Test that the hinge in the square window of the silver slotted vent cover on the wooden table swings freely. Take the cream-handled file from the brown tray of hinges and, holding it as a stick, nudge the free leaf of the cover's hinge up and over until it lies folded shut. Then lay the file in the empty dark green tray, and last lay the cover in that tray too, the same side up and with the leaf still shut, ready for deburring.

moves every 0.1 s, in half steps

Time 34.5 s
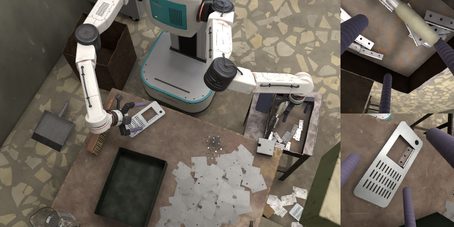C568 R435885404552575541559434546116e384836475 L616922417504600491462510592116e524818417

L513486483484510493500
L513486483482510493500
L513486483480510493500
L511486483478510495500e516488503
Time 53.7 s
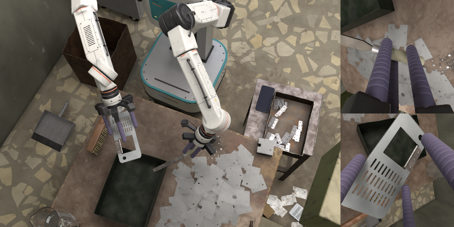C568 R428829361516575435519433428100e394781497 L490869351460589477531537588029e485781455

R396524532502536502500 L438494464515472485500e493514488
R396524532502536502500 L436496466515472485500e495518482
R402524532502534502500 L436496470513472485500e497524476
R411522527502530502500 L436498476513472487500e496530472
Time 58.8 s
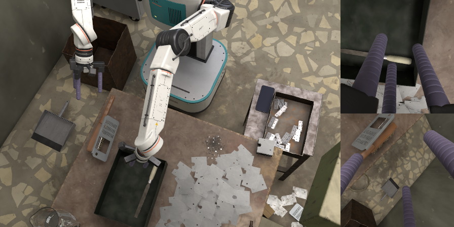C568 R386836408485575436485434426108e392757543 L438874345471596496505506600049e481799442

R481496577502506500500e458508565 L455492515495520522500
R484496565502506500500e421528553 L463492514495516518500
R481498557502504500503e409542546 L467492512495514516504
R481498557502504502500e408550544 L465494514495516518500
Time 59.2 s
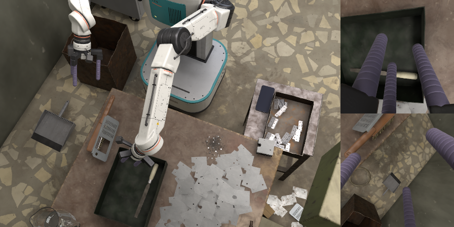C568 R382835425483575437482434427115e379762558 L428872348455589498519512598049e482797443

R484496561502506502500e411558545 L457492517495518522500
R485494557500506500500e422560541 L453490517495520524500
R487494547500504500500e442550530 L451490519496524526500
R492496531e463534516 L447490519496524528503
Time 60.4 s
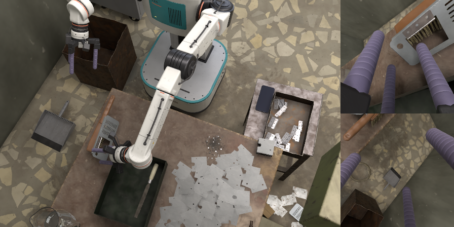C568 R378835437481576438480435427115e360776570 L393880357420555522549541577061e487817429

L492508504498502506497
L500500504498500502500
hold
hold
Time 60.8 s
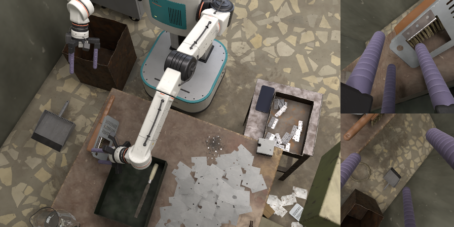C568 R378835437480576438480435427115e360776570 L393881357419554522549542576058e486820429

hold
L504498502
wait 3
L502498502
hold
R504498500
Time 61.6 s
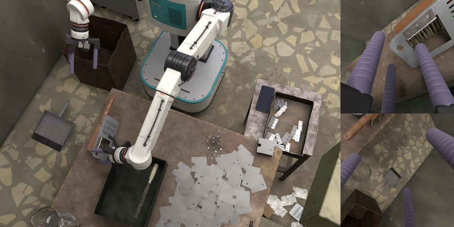C568 R378835437480576438480435427115e360776570 L393881357419554522549542576058e487820429

hold
R504498502
hold
hold
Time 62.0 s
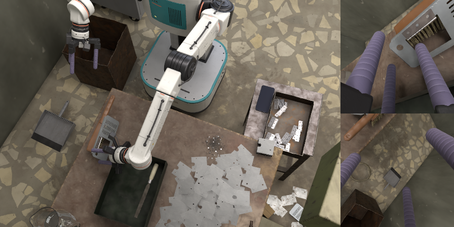C568 R378835437480576438480435427115e360775570 L393881357419554522549542576058e487820429

L494508504500502498500
L486518507502502498500
R502498500 L483520509
L484512507500500500500
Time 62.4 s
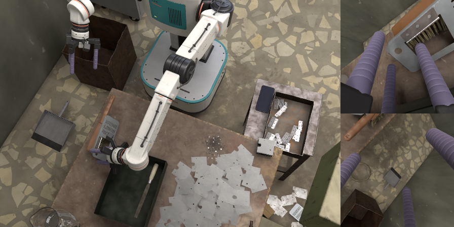C568 R378835437480576438480435427115e360775570 L389885358420555523550541576058e485825428

L486508507
L489508509
L492504506
hold
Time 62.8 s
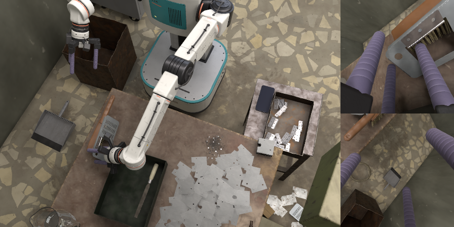C568 R378835437480576438480435427115e360775570 L387886359420555523550541576058e484827428

L504498502
L504498502500500500491
hold
L504498504
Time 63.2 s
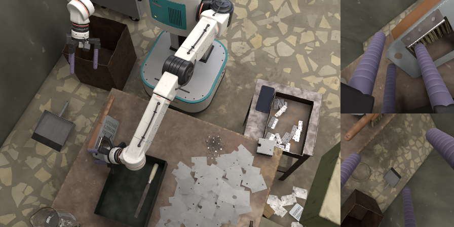C568 R378835437480576438480435427115e360775570 L387887359420555523550541576049e484828428

hold
hold
hold
L502498502500500500482
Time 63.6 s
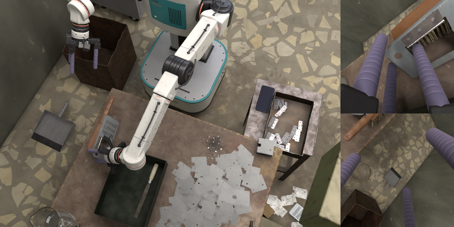C568 R378835437480576438480435427115e360775570 L387886359420555523550541576044e484828428

hold
hold
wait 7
L506498502
hold
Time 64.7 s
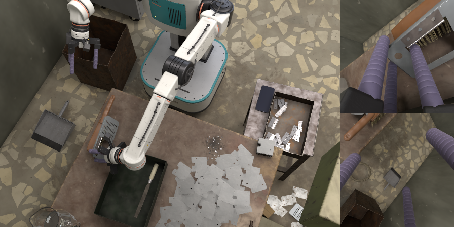C568 R378835437480576438480435427115e360775570 L387886358420555523550541576041e484828428

hold
hold
L506482504
L510468505e496484506
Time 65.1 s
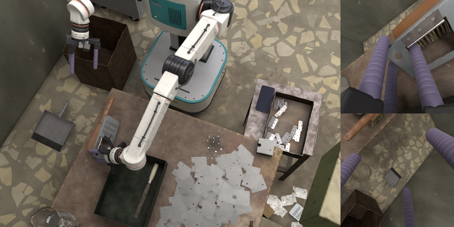C568 R378835437481576438480435427115e360775570 L388884358420555523550541576041e484827428

L515454513498500496500
L517448521497502490500
L522442529497506484500
L528448534495510482500
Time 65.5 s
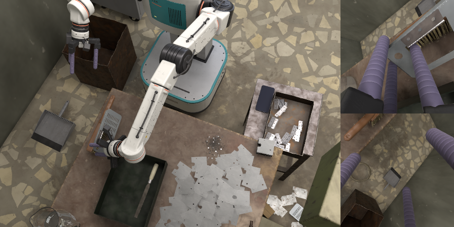C568 R378835437480576438480435427115e360775570 L391874363425562523556539574041e483814433

L532460536493518480500
L536474538493526480500
L538486536493530480500
L538490534491530483500
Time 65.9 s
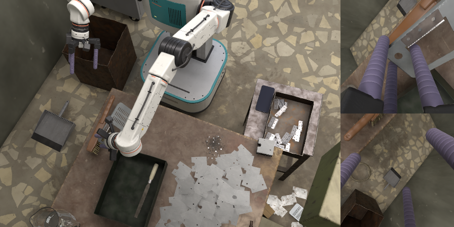C568 R378835437480576438480435427115e360775570 L399869370441574531573534559041e482807437

L538490532491530483500
L538492530491530483500
L538496526489530483500
L537496520489532483500
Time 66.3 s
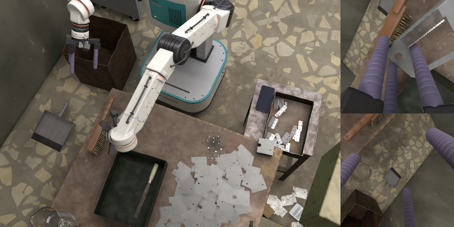C568 R378835437480576438480435427115e360775570 L407868376458583536588528537041e481804439

L535496514489532485500
L535500510487530487500
L534502506487530489500e486514503
L532500502485532489500
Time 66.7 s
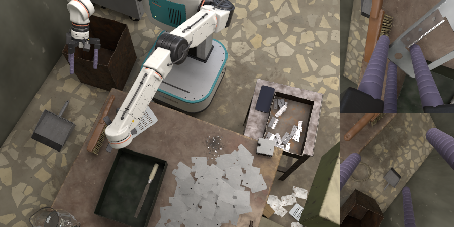C568 R378835437480576438480435427115e360775570 L414868377475590535597522512041e479805440

L532502496485532489500
L532504492485530491500
L532504492484530493500
L532502492483530491500
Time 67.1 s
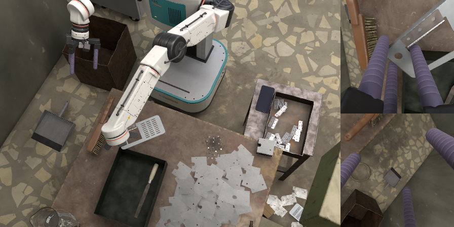C568 R378835437480576438480435427115e360775570 L420869374489595528598516486041e477805442

L532500492483530491500
L529502488483532491500
L529502488486532493500e494496508
L525502488486532495500e500490506
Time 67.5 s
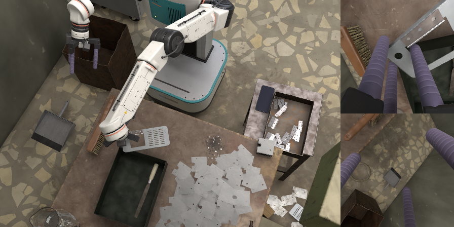C568 R378835437481576438480435427115e360775570 L425870372500598518592508461041e475802445

L525500488486532495500e502486506
L523500489488532495500e504490502
L519502487490534497500e508492498
L517502485492534498500e510496495
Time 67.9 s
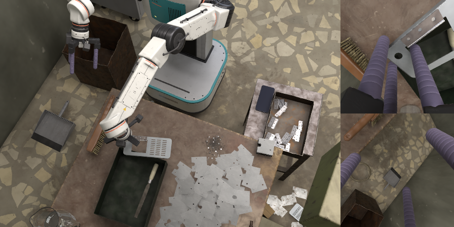C568 R378835437480576438480435427115e360775570 L429871368506599509578501438041e476798447

L515502487494534498500e513498491
L515502487494534500500
L513500485494534500500
L511500485496536500500
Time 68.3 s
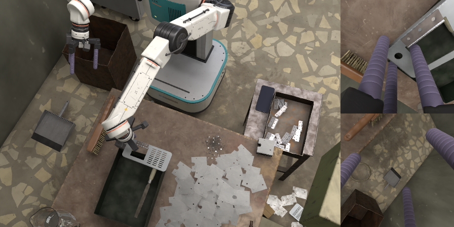C568 R378835437480576438480435427115e360775570 L432872365507600504559499419041e478796446

L509502485496536500500
L509502485496534502500
L511502485496534502500
L511500485496534502500
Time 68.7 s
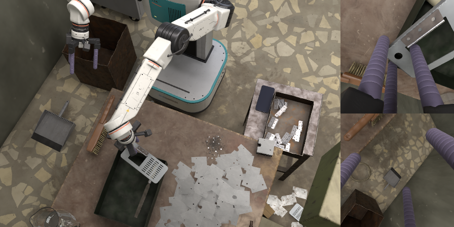C568 R378835437481576438480435427115e360775570 L433873361506600500535498406041e480796445

L509502485496534502500
L509502485496536500500
L509502485498536500500
L509502485498534502500
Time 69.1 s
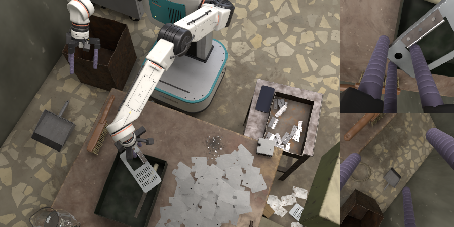C568 R378835437481576438480435427115e360775570 L435874357505600497508497400041e482796444

L507502486496534502500
L507500486496534500500
L507500486498534500500
L505502486498536502500
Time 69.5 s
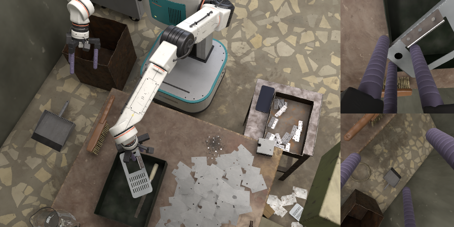C568 R378835437481576438480435427115e360775570 L436875354503600495480495402041e485796441

L505502484498536502500
L505502484498534500500
L505504484498534500500
L503504486498534500500
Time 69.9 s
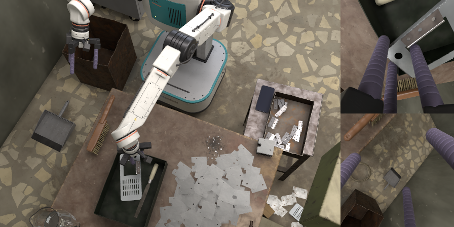C568 R378835437481576438480435427115e360775570 L436876350501600494454495411041e487799438

L503502486498536500500
L505502486498536500500
L503504486498532500500
L503502486498528502500
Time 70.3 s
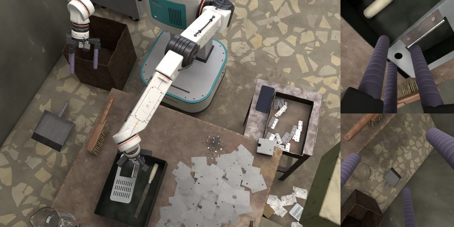C568 R378835437480576438480435427115e360775570 L436877346499600493433495426041e488803435

L504500492500522502500
L504498496498514500500
L502498498498508500500
hold
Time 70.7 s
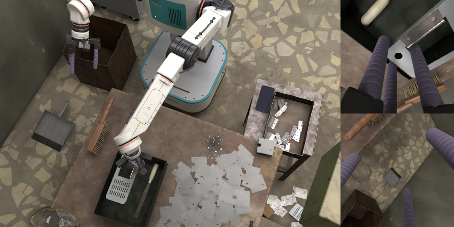C568 R378835437480576438480435427115e360775570 L437877345498600493426494433041e489805433

hold
hold
L502518502500500500500
L502538502502500500500
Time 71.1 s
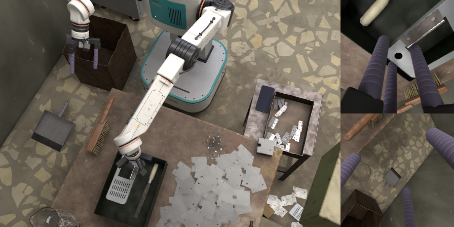C568 R378835437480576438480435427115e360775570 L436879345498600494426494433041e489805433

L502552500504500498500
L502556500
L500554502502500500500
L500544502502500500500
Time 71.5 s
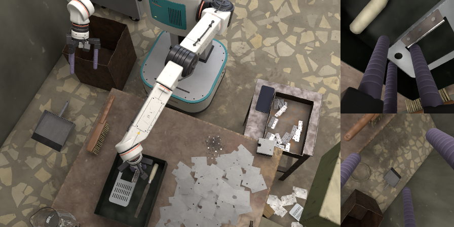C568 R378835437480576438480435427115e360775570 L436893345500600497426498433041e488813430

L502532500
L502522502500498500500
L502516502
L502514502500500500508
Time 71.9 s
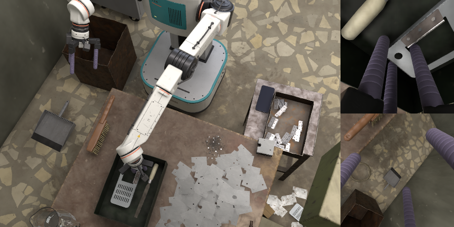C568 R378835437480576438480435427115e360775570 L436898345501600498426499433041e487817429

L502508502
L502502502500500500514
L502498504500500500504
hold
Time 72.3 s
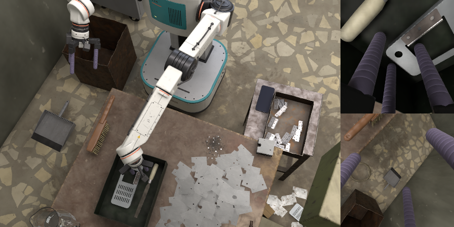C568 R378835437480576438480435427115e360775570 L436899345501600498426499433055e487819429

hold
L504498502
L504498502500500500507
hold
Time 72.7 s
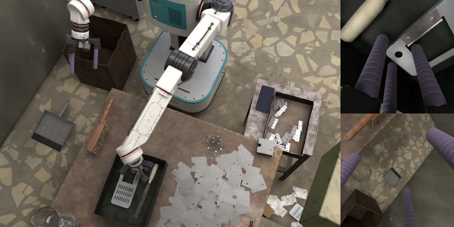C568 R378835437480576438480435427115e360775570 L436899345501600498426500433045e487819429

hold
hold
hold
hold
L502482504
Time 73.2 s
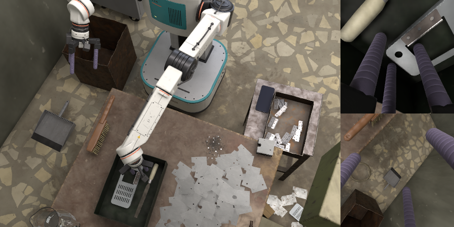C568 R378835437480576438480435427115e360775570 L436899345501600498426500433052e487819429

L502462502
L502448502498500502500
L502440502494500502500e499470510
L502424500492500504500e499460516
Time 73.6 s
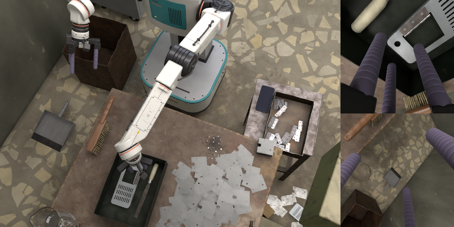C568 R378835437480576438480435427115e360775570 L436887344499600495426497433052e487813431

L504414502492500504500
L514430505488500505500
L523452509486500507500
L527458510486500507500
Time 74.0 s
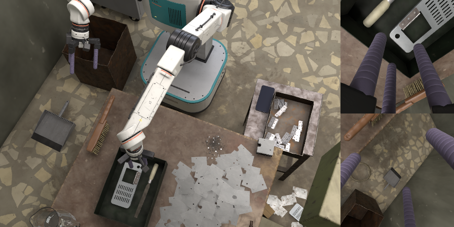C568 R378835437480576438480435427115e360776570 L439873345495599486427487433052e490797437

L529458510486500507500
L533458514484500507500
L539456516481500509500
L543452519479500511500
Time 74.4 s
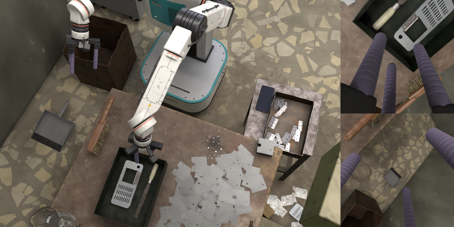C568 R378835437481576438480435427115e360776570 L446864348488596473428473436052e497780448

L549444521477500511500
L555438523475500512500
L555438523473500514500
L553442521475500514500
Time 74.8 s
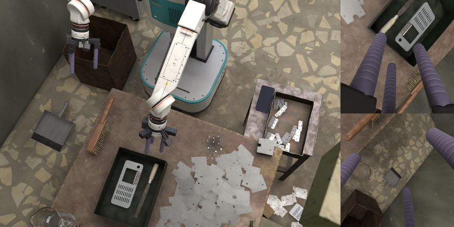C568 R378835437481576438480435427115e360776570 L458851353479586454431454444052e509764464

L543454517481500509500
L529468512486500505500
L514484505492500502500
L506494502
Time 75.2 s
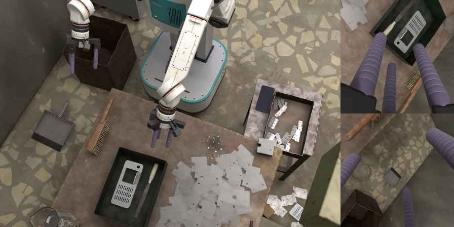C568 R378835437480576438480435427115e360775569 L463845355476581447433446449052e516758473

hold
hold
hold
hold
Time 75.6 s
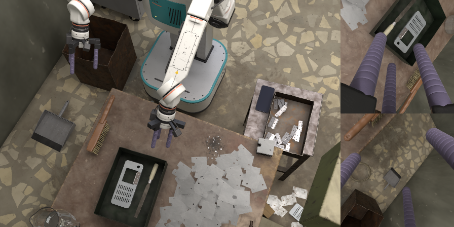C568 R378835437480576438480435427115e360775569 L463845355476581447433446448052e516758473

hold
hold
hold
hold
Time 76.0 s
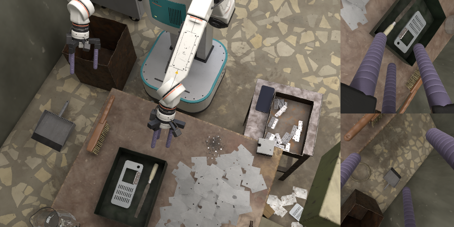C568 R378835437480576438480435427115e360775569 L463845355476581447433446448052e516758473

done
